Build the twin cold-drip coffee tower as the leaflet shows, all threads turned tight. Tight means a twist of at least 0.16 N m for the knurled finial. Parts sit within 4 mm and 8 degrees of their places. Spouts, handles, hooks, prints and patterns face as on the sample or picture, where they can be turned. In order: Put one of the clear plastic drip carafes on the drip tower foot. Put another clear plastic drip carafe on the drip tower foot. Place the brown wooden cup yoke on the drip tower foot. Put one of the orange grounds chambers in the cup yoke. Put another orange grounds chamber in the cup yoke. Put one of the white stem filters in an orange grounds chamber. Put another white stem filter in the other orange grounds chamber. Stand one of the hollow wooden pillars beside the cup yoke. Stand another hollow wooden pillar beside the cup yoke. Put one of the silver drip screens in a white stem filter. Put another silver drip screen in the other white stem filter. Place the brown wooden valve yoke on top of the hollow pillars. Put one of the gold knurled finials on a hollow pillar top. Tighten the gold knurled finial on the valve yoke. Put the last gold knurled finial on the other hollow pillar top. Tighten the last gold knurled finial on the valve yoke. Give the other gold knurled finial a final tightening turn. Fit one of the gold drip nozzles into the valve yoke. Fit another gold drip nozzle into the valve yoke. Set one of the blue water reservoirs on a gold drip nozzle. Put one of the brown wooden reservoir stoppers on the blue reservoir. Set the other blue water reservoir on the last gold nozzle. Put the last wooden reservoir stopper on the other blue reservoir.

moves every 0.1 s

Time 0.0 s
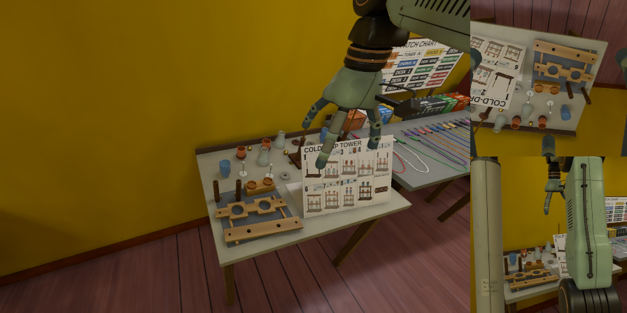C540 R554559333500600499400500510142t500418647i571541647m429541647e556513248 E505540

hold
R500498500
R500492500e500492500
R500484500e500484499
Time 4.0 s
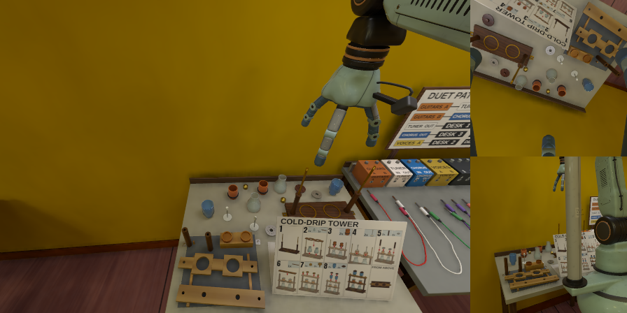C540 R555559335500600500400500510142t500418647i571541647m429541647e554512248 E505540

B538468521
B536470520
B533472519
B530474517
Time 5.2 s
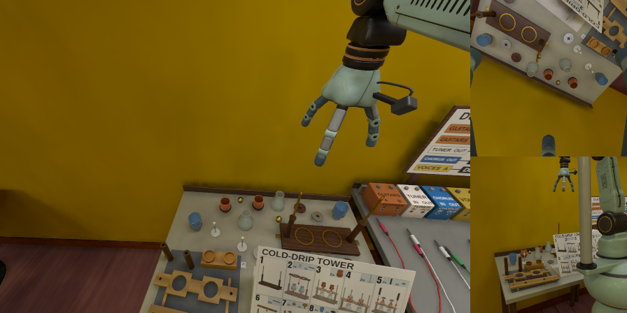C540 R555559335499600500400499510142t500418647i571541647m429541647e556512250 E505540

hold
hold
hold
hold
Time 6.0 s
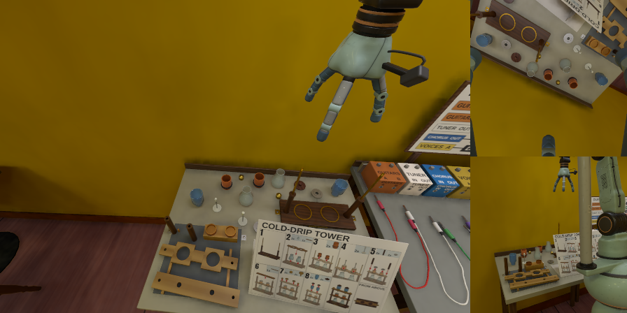C548 R556556336499600500401500511142t500418647i571541647m429541647e556509251 E506548

hold
hold
hold
hold
hold
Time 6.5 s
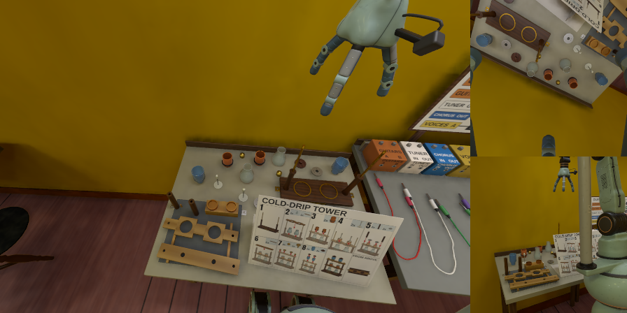C552 R556554337499600500401500511142t500418647i571541647m429541647e556508252 E506552

hold
hold
R495508504t500511500i491495500m509495500
R489518509t500512500i490494500m510494500
R483530514t500511500i490495500m510495500
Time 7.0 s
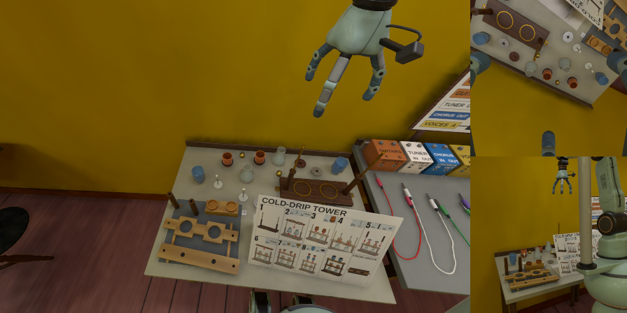C552 R553560340500600500401500511127t500428647i562536647m438536647e556508253 E506552

R480539516t500507499i491495499m509495499
R479545517t500506500i491495500m509495500
R480547517t500505500i491494500m509494500
R480548516t500506500i490494500m510494500
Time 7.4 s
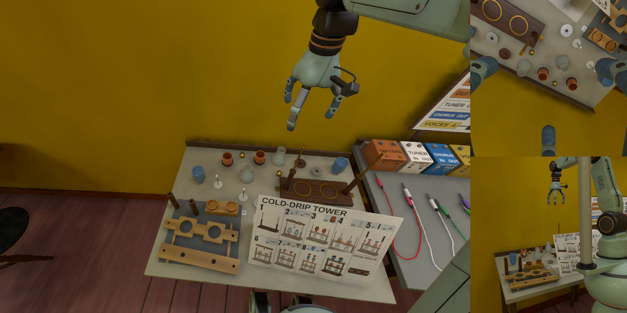C552 R544580347500600499401500511107t500435647i552530647m448530647e554511260 E506552

R480548516t500507500i490494500m510494500
R480548516t500508500i490494500m510495500
R481548516t500508500i490494500m510494500
R481549515t500508500i490494500m510494500
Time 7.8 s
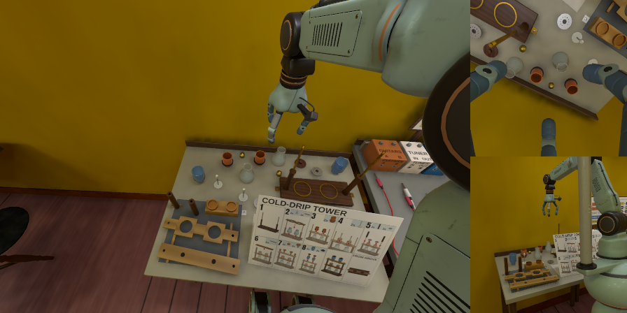C552 R535602354500600499401500512083t500445647i541523647m459524647e550515271 E506552

R482548515501499500500t500508500i496498500m504497500
R481548515t500509500i495498500m505497500
R482549515t500511500
R482549514t500503500i494496499m507497499
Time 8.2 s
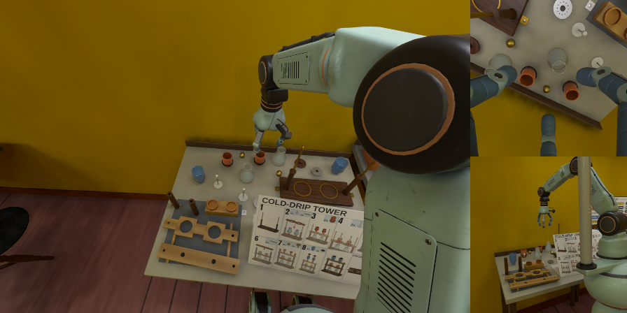C552 R527624361500600499401500511068t500456647i535521647m465520647e546523283 E506552

R483549514t500513497i481488494m519489494
R483549514t500505499i495497499m505497499
R483550513t500503500i504503501m495502501
R485548512
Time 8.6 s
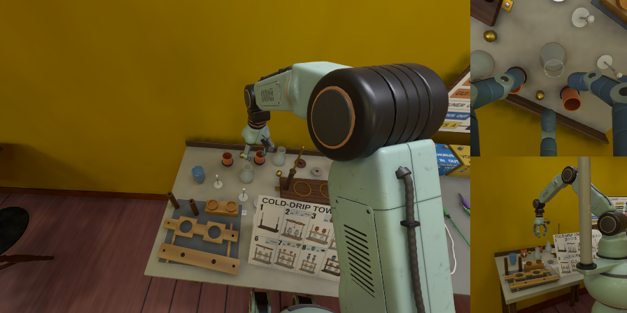C552 R520645367500600499401500511055t500461646i529517646m470517646e541535295 E506552

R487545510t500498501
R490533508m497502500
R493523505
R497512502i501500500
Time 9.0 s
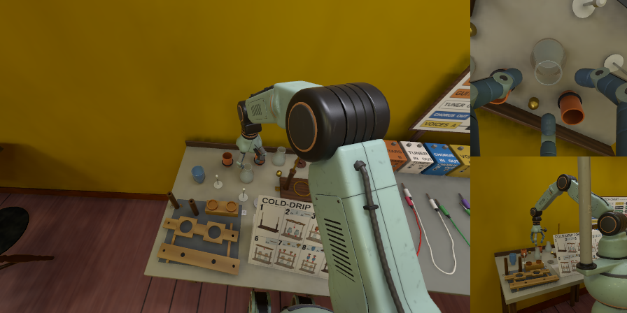C552 R516659370500600499401500511063t500460647i534520647m465520646e537545302 E506552

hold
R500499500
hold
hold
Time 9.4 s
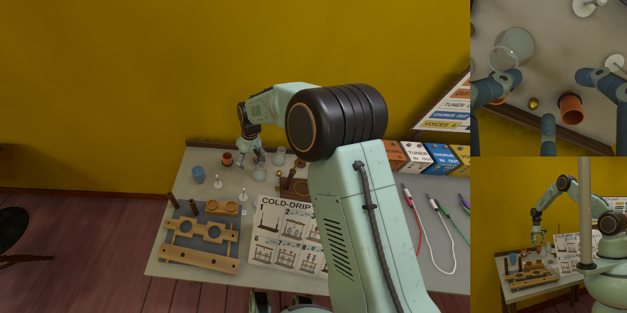C552 R516659370500600500401500511064t500460647i535520647m465520646e537546302 E506552

hold
hold
R495496504
R489492509
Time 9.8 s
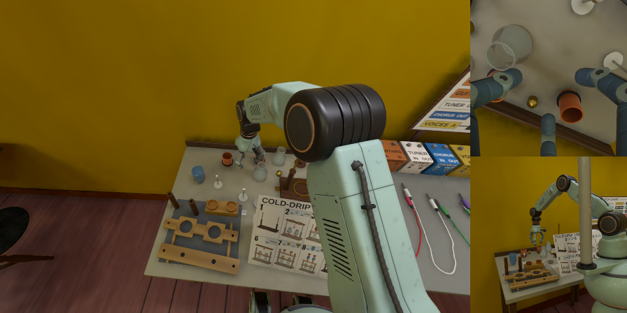C552 R514658371500600500401500511064t500460647i535520647m465520646e536546302 E506552

R481492515
R475495520
R472500522
R473503521
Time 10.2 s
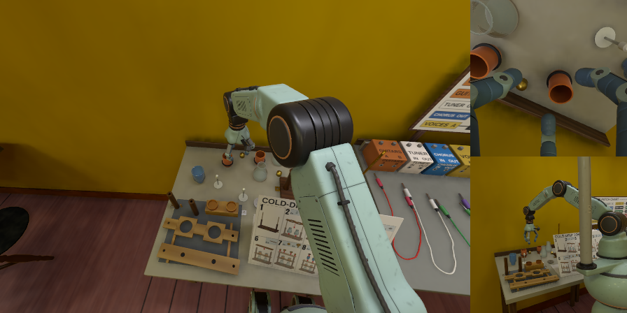C552 R504656380500600499401500511064t500460647i535520647m465520646e531554306 E506552

R480506516
R487507510
R495504505
hold
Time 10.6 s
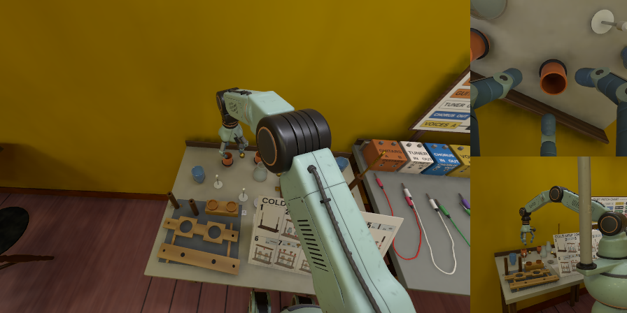C552 R499658384500600499401500511064t500460647i535520647m465520646e527562309 E506552

hold
hold
R503497499500504500500
R506494498500508500500
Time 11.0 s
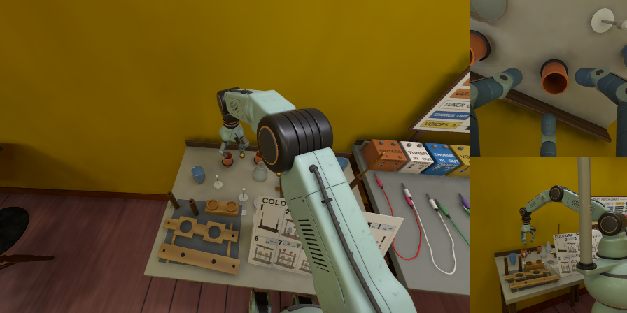C552 R500658383500600500401500515064t500460647i535520647m465520646e528561308 E506552

R512492496500511501500
R517492494500515501500
R520493493500517500500
R522495491500517500500
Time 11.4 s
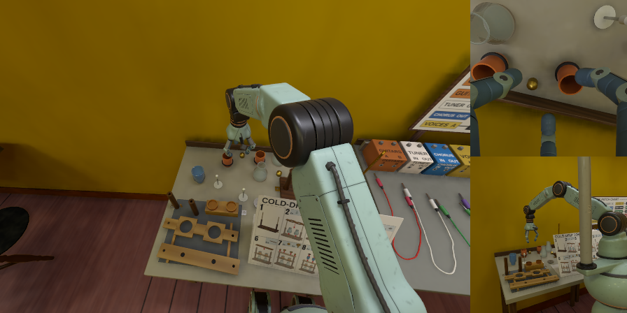C552 R507654381500600500407500537064t500460647i535520647m465520646e532555306 E506552

R524496491500518500500
R525497491500518500500
R526500491499518500500
R526501491499518500500
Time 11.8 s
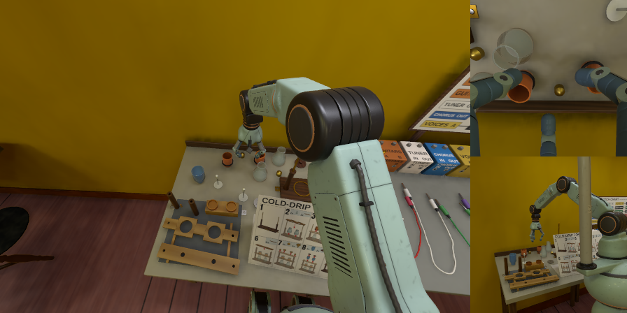C552 R519654376499600500421500561064t500460647i535520647m465520646e538548304 E506552

R526502492500518500500
R524504492500517500500
R522507492500517500500
R519509493500516500500
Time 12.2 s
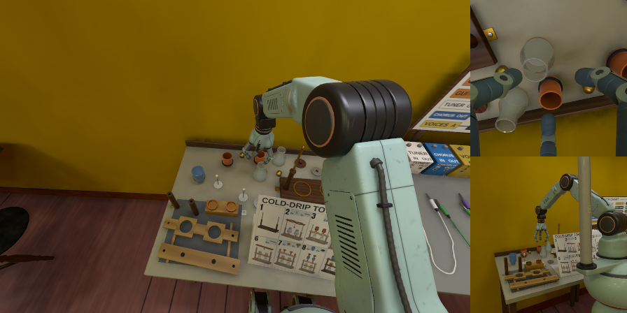C552 R529656373499600500440499580064t500460647i535520647m465520646e543544302 E506552

R514508495499512500500
R509506497499507500500
R504503499500504499500
R501501500
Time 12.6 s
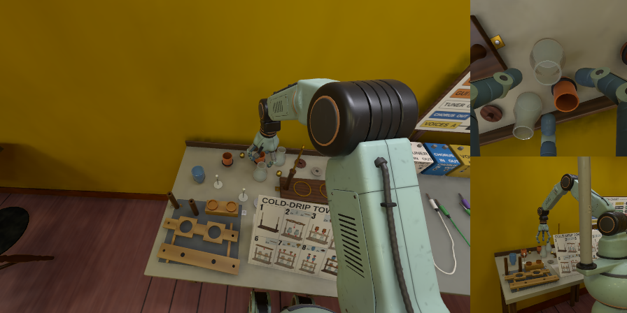C552 R532658372500600500448500586064t500460647i535520647m465520646e545544302 E506552

R500500500500500500500
hold
hold
R500509499t500505500i496497500m504498500
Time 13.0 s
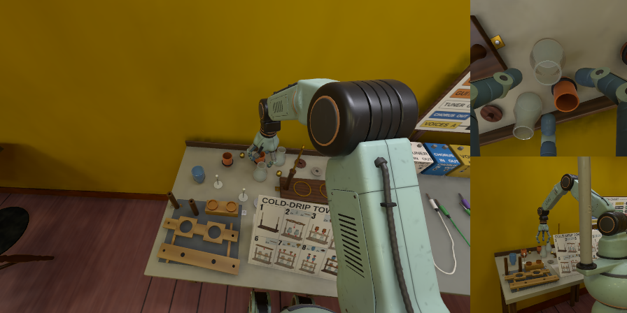C552 R532659372499600500448500586064t500460647i535520647m465520646e545544303 E506552

R500518498
R500523498t500505500i495497500m504498500
R500525499t500505500i495498500m504498500
R499522500t500505500i495498500m504498500
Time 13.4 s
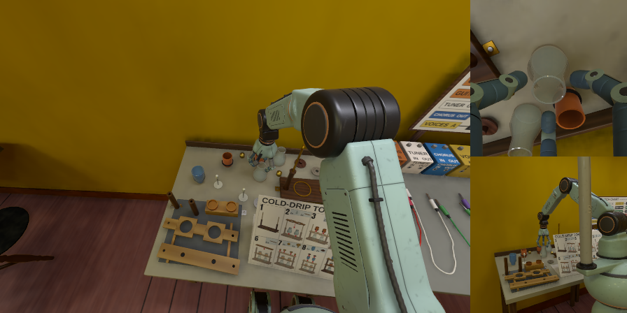C552 R532669371500600499448500586052t500467647i529517647m470517646e544549306 E506552

R499515500t500505500i495498500m504498500
R500508500t500505500i496497500m504498500
Rt500505500i496497500m504498500
Rt500505500i496497500m504498500
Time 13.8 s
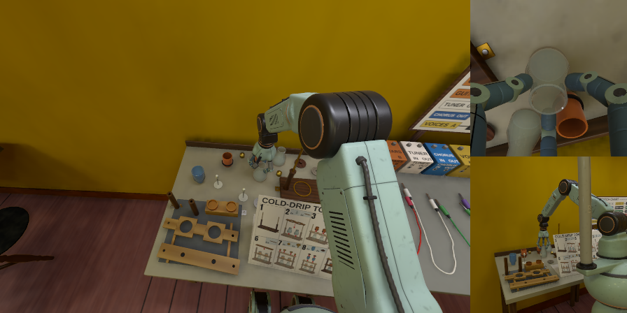C552 R532672371500600500448500586040t500473647i524514647m475515646e544551307 E506552

R500500500t500505500i495498500m504498500
Rt500505500i495498500m504498500
Rt500499500i499500500m504498500
Rt500505498i493495497m506496498
Rt500511495i486491493m513492494
Rt500512495i485491493
hold
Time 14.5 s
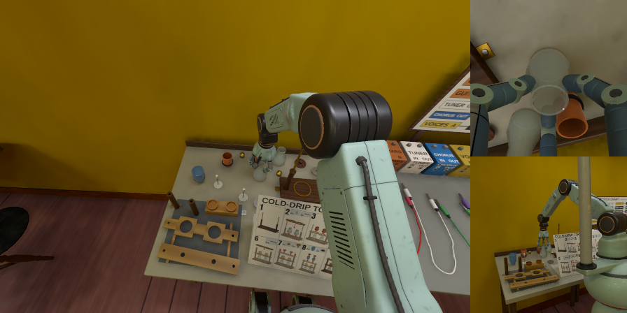C552 R532672371500600500448500586034t500476646i522512647m478513646e544551307 E506552

R500498500
R500491500
R501483500
R507474501
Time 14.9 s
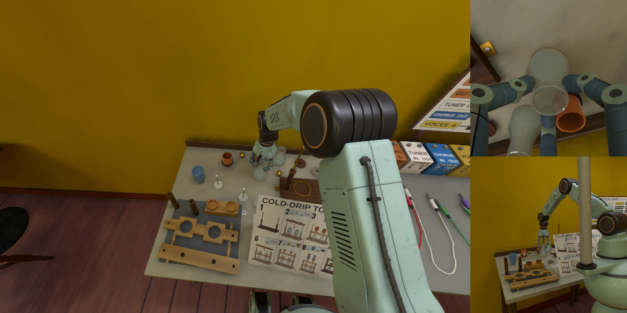C552 R532668371500600500448500586034t500476646i522513647m478513646e544549306 E506552

R514467503
R522464505t500511496i486491493m513493494
R529460507t500513495i484490492m515492493
R533459506t500514494i482488491m517491492
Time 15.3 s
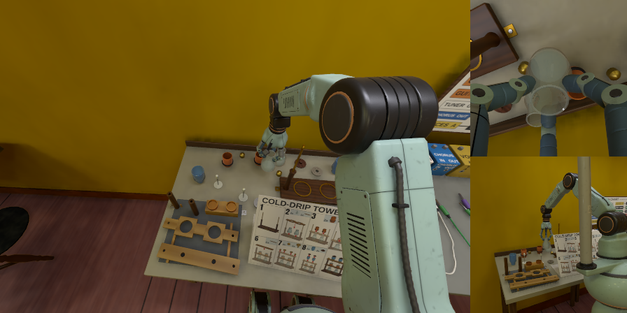C552 R542652373499600500448500586034t500476646i522512646m478513646e549541301 E506552

R535461504t500515494i481488490m518491491
R538463500
R540468494
R543475487
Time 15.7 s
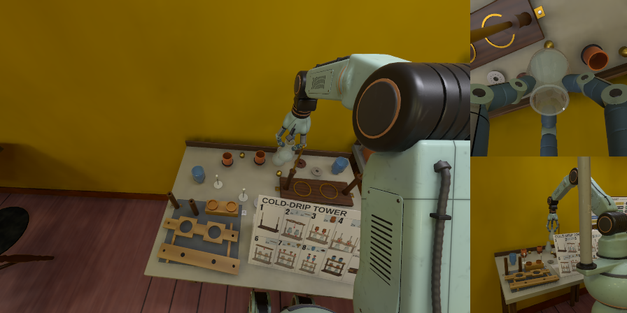C552 R556638373499600500448499585033t500476646i522512646m479513646e557534295 E506552

R545486482
R545501479
R543515478
R541524478
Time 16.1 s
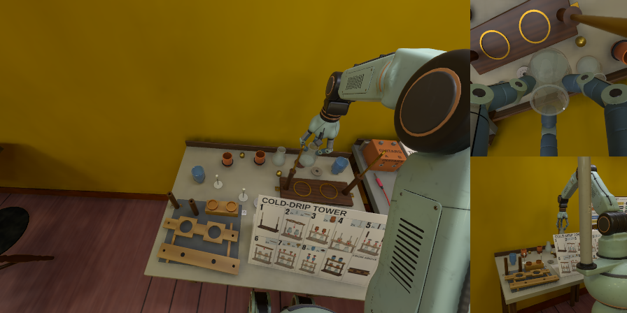C552 R577636364499600500448499585033t500476646i522512646m479513646e565530290 E506552

R539529479
R537532479
R535534480
R533533482
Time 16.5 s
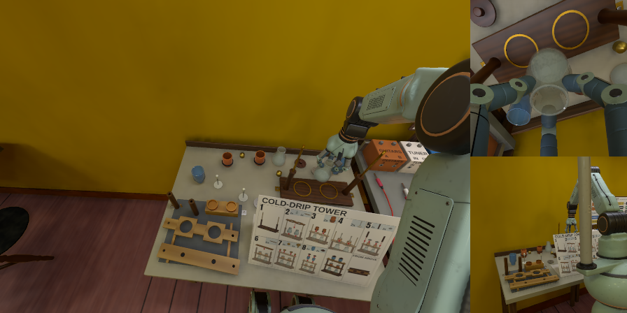C552 R594650355499600500448499586033t500476646i522512646m479513646e573532291 E506552

R530531483
R522523487
R515516491t500512495i483490492m514492494
R507508496t500511496i485491493m512493495
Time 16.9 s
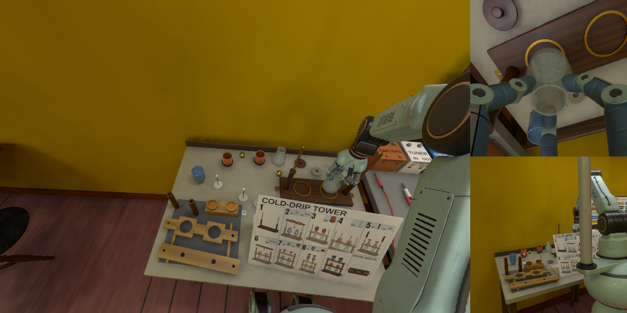C552 R603660349499600500448499586033t500476646i522512646m479513646e579536293 E506552

R502502499t500510496i486492493m511493495
hold
Ri486492494
R500501500
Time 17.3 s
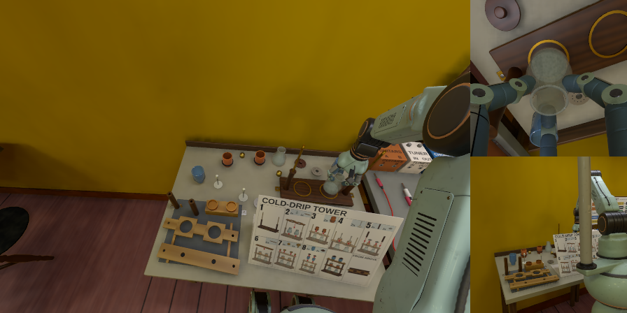C552 R605661349499600500448500586034t500476646i522512646m478513646e579537293 E506552

R500506500
R500511500499500500500
R500511500
R500509500
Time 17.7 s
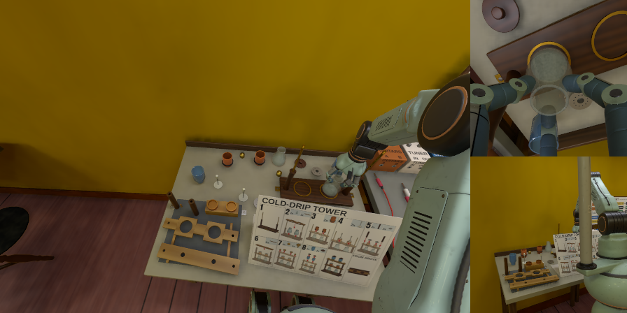C552 R605665348499600499448500586034t500476646i522512646m478513646e580539294 E506552

R499508500
R499507500
R500504500
hold
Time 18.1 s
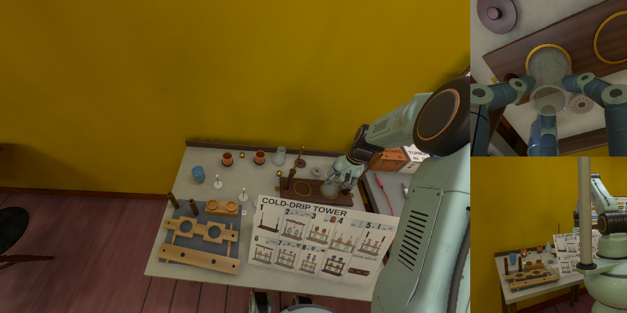C552 R605667349499600499448500586034t500476646i522512646m478513646e580540296 E506552

Rt500511495i486490493m513494494
Rt500510496i487491494m512494495
Rt500508497i490493495m509496496
R500501500t500503499i496498499m503498499
Rt500499500i501501500m499500500
Rt500497500i503502500m497501500
Rt500495500i504502500m496502500
Rt500484500i513507500m487508500
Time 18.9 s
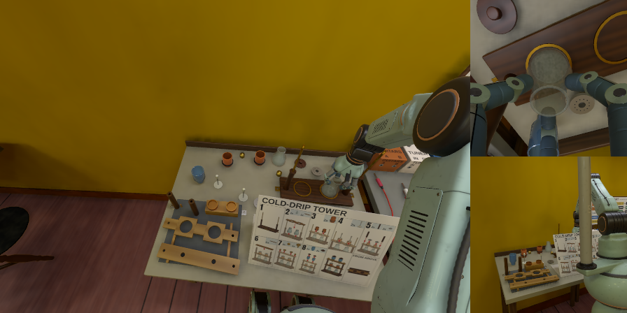C552 R605668348499600499448500586042t500472646i525515647m475514646e580540296 E506552

Rt500487500i511506500m490506500
Ri508505500m493504501
hold
hold
R500499500
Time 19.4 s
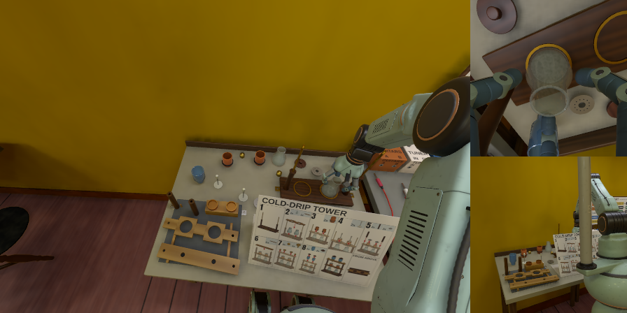C552 R605668349499600499448500586064t500460646i535520647m466520647e580540296 E506552

R500490499
R499481501
R494476507
R487476516
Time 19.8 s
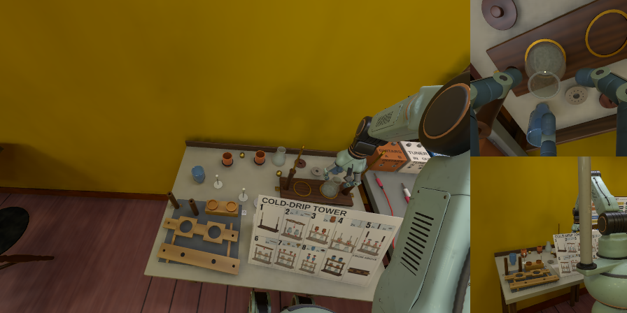C552 R603659351499600499448500586064t500460646i535520647m466520647e579537294 E506552

R478484528
R470493537
R467498541
R466500542
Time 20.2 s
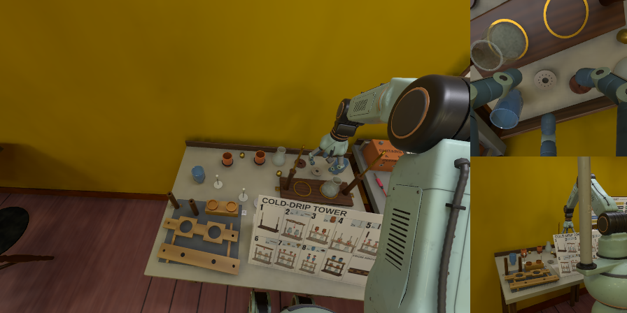C552 R590656367499600499448501586064t500460646i535520647m466520647e573541299 E506552

R465502539
R464504538
R462506535
R459508531
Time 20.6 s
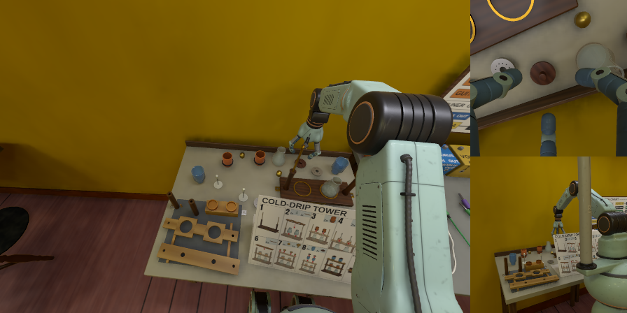C552 R573658383500600498448501585064t500460646i535520647m466520647e565552307 E506552

R459509526
R461509522502500500500
R469507517
R480504511
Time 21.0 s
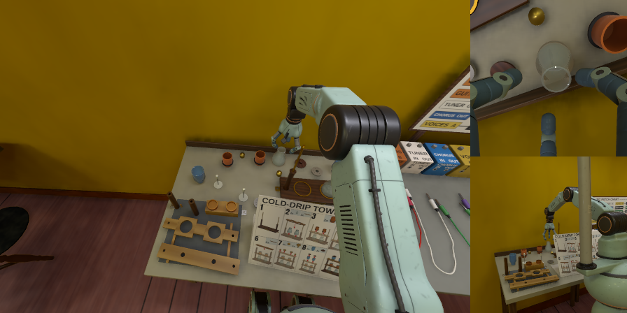C552 R559661392500600500448500586064t500460646i535520647m466520647e557562313 E506552

R491502504
hold
R500500500
hold
R500502500t500504500i496497500m505497500
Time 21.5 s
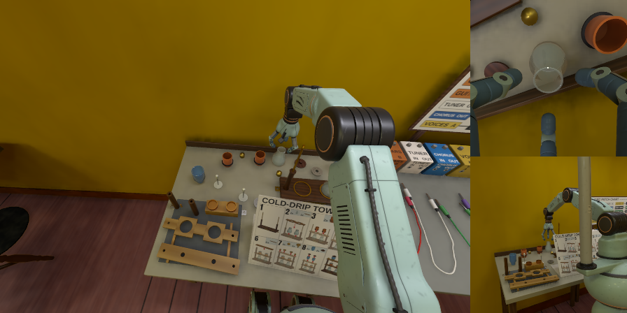C552 R557662393500600500448500586064t500460646i535520647m466520647e556563314 E506552

R500507500
R500513500t500504500i496497500m505497500
R500517501t500504500i495498500m505497500
R500519501t500504500i495498500m505497500
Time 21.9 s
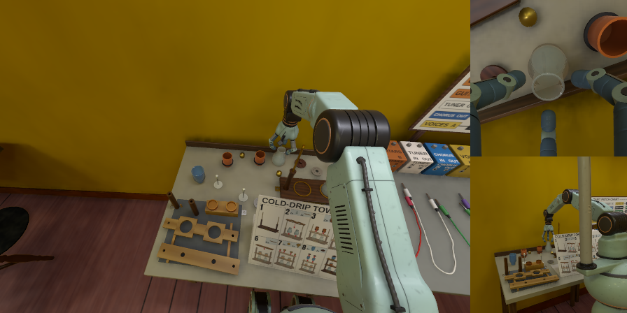C552 R557667393500600500448500586053t500465646i530517647m471516647e556566315 E506552

R500516500t500504500i496498500m505497500
R500511500t500504500i496497500m505497500
R500505500t500504500i496497500m505497500
Rt500504500i496497500m505497500
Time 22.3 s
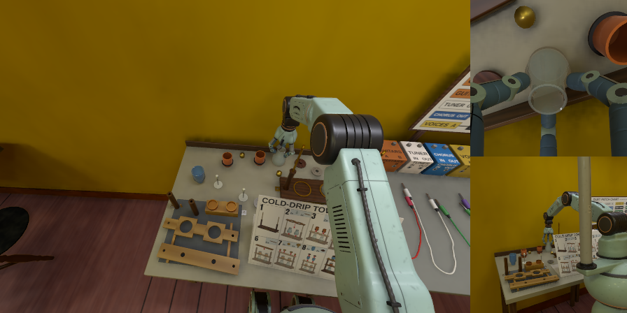C552 R557672393500600500448500586042t500470646i525515647m477513647e556569316 E506552

Rt500504501i496498500m505497500
Rt500504501i495498500m505497500
Rt500501500i498499500m503499499
Rt500506497i492495496m510494495
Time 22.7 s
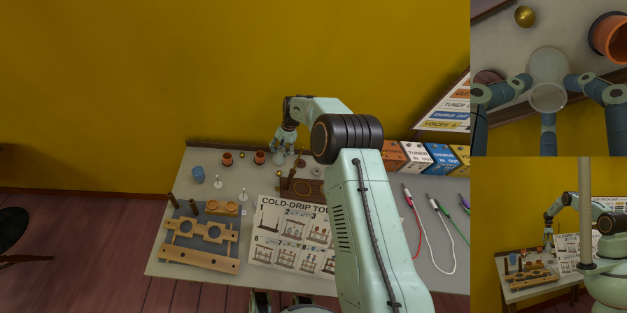C552 R557672393500600500448500586036t500472647i523513647m479512648e556569316 E506552

R500501500t500511495i485491493m517490491
Rt500515493i480489489m520488488
R500499500t500510496i487493494m514492493
R500491500m513492494
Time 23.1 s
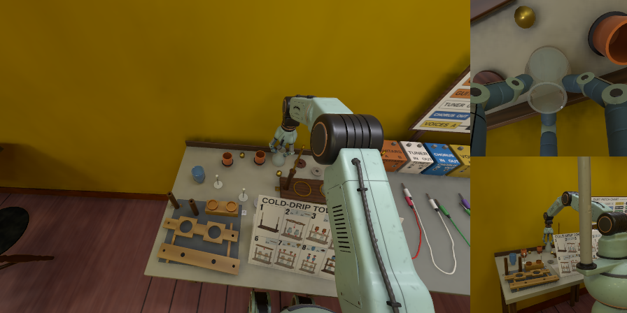C552 R557671393500600500448500586033t500473646i522512646m481511646e556569316 E506552

R502482499500499500500
R512478494500494500500
R522479488499489500500t500511496i486493494m514491493
R529483482499486500500t500512495i484492493m515490492
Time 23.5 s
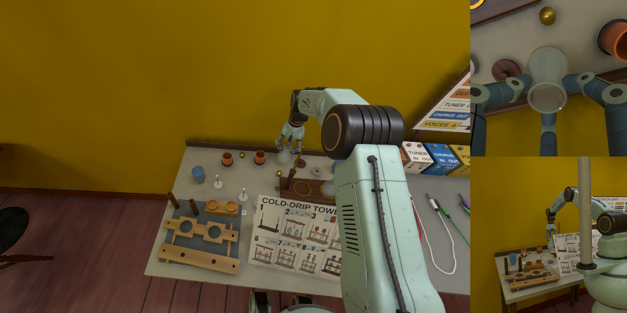C552 R563663389500600500439500579034t500473646i522512646m481511646e559562313 E506552

R532488477499483500500t500514495i483491492m517489491
R530490472500482500500t500515494i482490491m518489490
R526491466500481500500
R521493459499481500500
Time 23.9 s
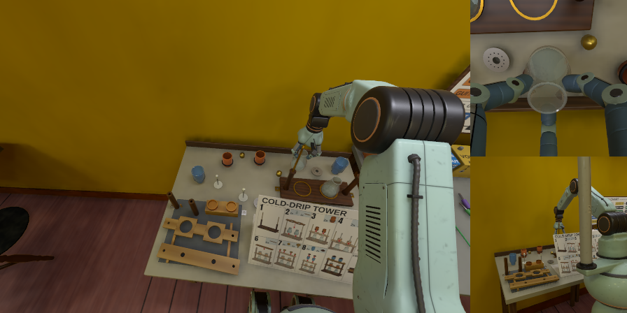C552 R576658376499600500419499559033t500473646i522512646m481511646e565549306 E506552

R516496455499482499500
R508500454499485499500
R500504456499488500500
R494507467499493500500
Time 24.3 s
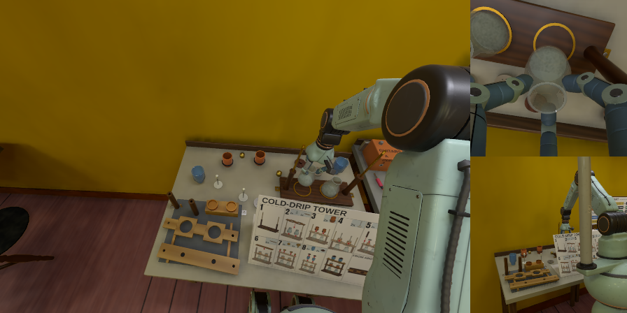C552 R578659358500600500409500542033t500473646i522512646m481511646e567536296 E506552

R493507478t500512495i485492493m515490492
R495504490t500511496i487493494m513491493
Rt500510497i488493495m512491494
hold
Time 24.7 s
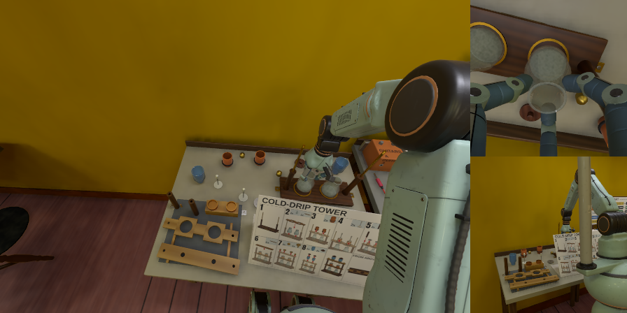C552 R576661352500600499408500540034t500473646i522512646m481511646e566534294 E506552

R500500500t500510496
R500501500
R499506500
R499511500500500499500
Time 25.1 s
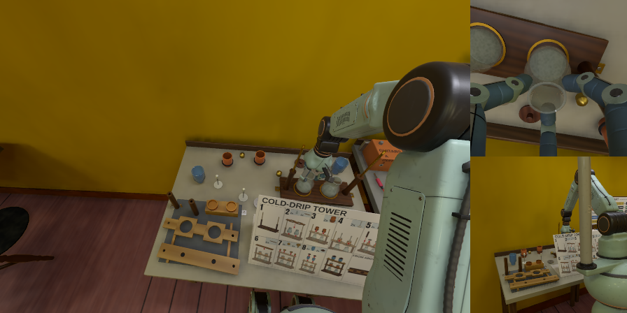C552 R576662352500600499408501540034t500473646i522512646m480511646e566535295 E506552

R500512500
R500510500
R500508500
R500507500
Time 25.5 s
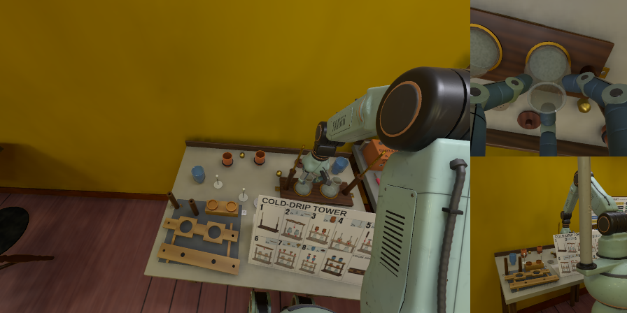C552 R576667352501600499408501540034t500473646i522512646m480511646e566537297 E506552

R500504500
hold
R500501500t500512495i486493494m514491493
Rt500511496i488494495m512492494
Rt500508497i491495496m509494496
Rt500503499i497498499m503498499
Rt500499500i501500500m499500500
Rt500497500i503502500m497501500
Rt500495500i504503500m496502500
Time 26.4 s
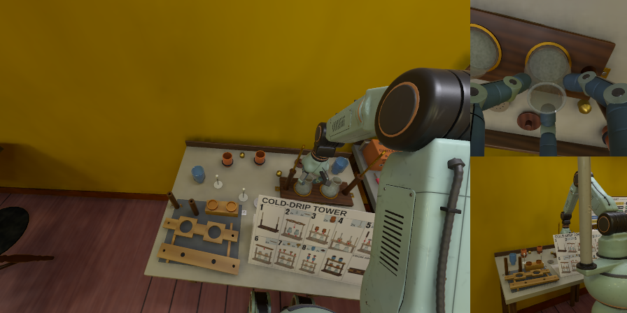C552 R576667352501600499408501540038t500470646i524513646m478512647e566538298 E506552

Rt500482500i516510500m481511499
Rt500475500i522514500m474516499
Rt500481500m479513500
hold
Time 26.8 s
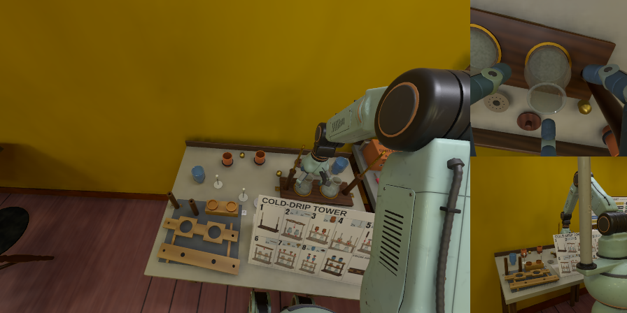C552 R576668352501600499408501540087t500447646i543525646m456525646e566538298 E506552

hold
Ri502501500
hold
R500498500
R500490500
